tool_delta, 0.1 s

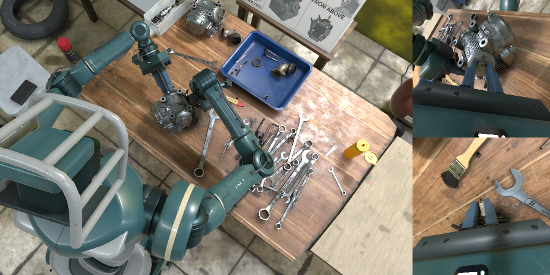R -1 1075 488, -5 99 9, 50 10 -86, 15. L -121 1009 513, 41 55 -73, -73 68 10, 22. Base. Camera 1098, 1 95 31, 100 -2 0

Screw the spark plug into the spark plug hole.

R500505490501500500499 L500499501500500502488 B500500500
